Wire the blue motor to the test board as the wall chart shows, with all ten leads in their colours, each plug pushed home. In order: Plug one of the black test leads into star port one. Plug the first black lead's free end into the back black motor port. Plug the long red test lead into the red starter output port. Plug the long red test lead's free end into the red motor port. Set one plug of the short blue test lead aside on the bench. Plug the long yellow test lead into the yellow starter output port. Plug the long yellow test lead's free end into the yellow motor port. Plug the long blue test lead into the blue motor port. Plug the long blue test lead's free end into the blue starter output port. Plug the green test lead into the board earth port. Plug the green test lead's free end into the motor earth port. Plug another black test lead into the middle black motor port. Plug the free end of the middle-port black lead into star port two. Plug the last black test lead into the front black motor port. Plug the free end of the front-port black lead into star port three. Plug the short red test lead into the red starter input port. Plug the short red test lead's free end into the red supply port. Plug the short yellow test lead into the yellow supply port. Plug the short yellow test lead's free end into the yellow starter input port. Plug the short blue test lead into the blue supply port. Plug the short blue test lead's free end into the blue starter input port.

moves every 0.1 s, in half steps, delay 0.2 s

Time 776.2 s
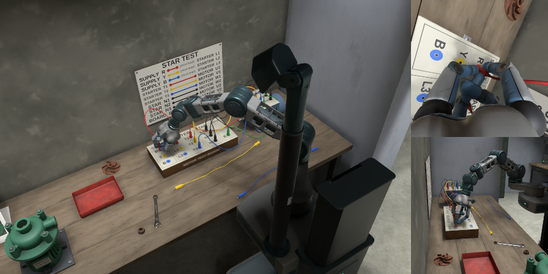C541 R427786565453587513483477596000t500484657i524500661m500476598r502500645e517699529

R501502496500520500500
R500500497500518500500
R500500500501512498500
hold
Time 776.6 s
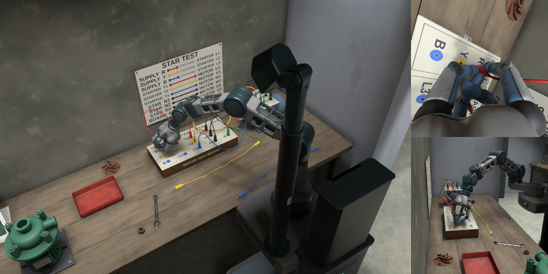C541 R427787564454588514487478597000t500484657i523500661m500476598r502500646e517699528

hold
hold
hold
hold
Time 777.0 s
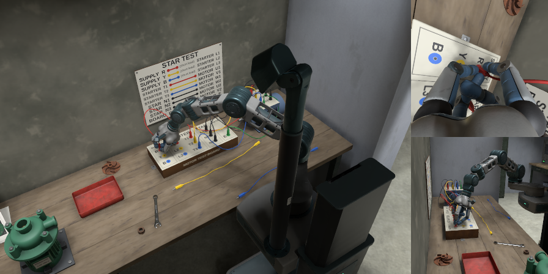C541 R427787564455588517492477597000t500484657i524500661m500476598r502500646e516699527

Rt500496500i504500500r486500508
Ri506500500r488500506
Ri507500500r488500506
Ri503500500r489500503
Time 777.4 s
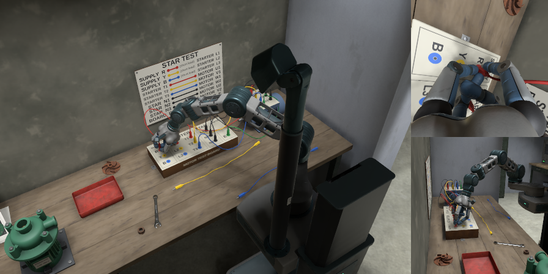C541 R427787564455588517492477597000t500482657i525500661m500476598r497500649e516699527

Ri499500500r489500503
Ri498500499r489500504
Ri499500498r493500504
hold
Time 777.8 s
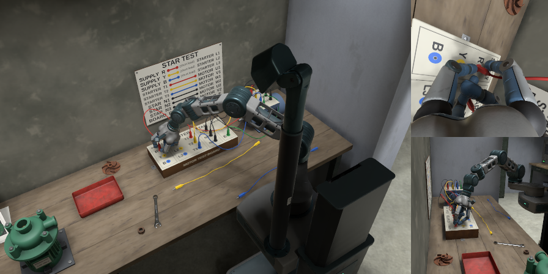C541 R427787564455588517492477597000t500480658i529500661m500476598r483500654e516699527

Rr499500501
hold
hold
R496496499506502490500
R493490496514506477500
